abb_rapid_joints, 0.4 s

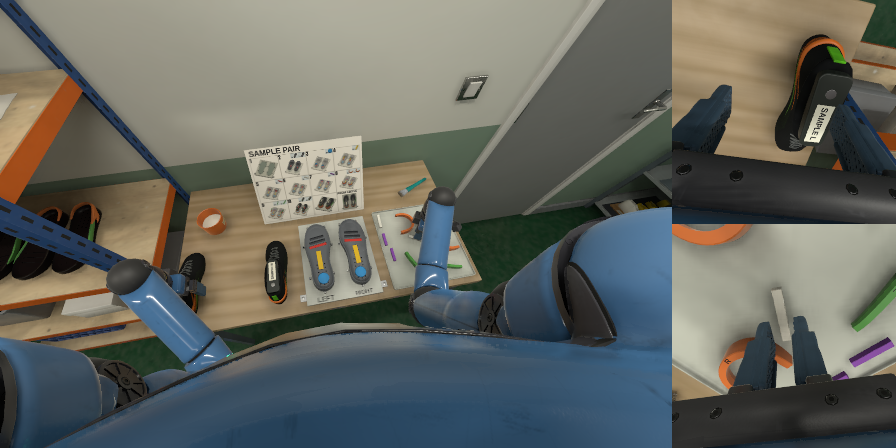R joints 26 9 91 0 -101 -85, 451 -396 52, 0 1 -100, -86 51 1, 20. L joints 35 -6 125 0 -113 -35, 342 401 142, 9 6 -99, -1 100 6, 94. Torso joints 793. Base. Head -10 60. Camera 96 -13 852, 49 -9 -87, -18 -98 0
T_ROB_R: MoveAbsJ [26.0,9.1,91.3,0.2,-100.7,-85.4], vmax, fine, tool0;
T_ROB_R: g_MoveTo 20.0;
T_ROB_L: MoveAbsJ [35.3,-5.6,124.7,-0.1,-112.7,-35.1], vmax, fine, tool0;
T_ROB_L: g_MoveTo 94.0;
Set_torso [793.0];
Set_base [0.0,0.0,0.0];
Set_head [-10.2,60.1];

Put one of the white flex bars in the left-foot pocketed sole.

T_ROB_R: MoveAbsJ [26.4,9.4,90.4,0.0,-100.0,-85.7], vmax, fine, tool0;
T_ROB_L: MoveAbsJ [35.2,-5.7,124.7,-0.1,-112.7,-35.1], vmax, fine, tool0;
Set_base [-0.1,0.2,0.0];
Set_head [-10.3,60.0];
